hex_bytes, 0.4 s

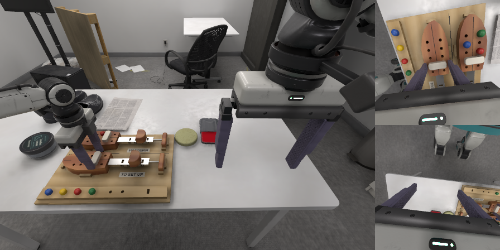R 130 258 195, 0 100 0, -100 0 1, 128. L -324 469 365, 0 100 0, -1 0 100, 65. Base. Camera 534, 0 66 75, 100 0 0

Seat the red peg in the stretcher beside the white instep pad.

8008008008008008000007FF7E67488008008007E7800800800
